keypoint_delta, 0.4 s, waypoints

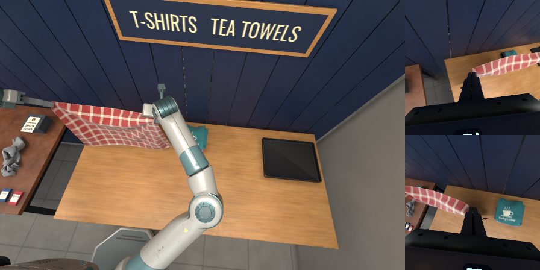R -190 720 478, -34 83 45, 94 34 8, 3. L -680 718 527, 41 83 38, 91 -34 -26, 2. Base. Camera 1970, 3 88 47, 100 -4 0

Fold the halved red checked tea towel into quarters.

R502508514497497503505500503 L500509514498500504506497502 B500500500
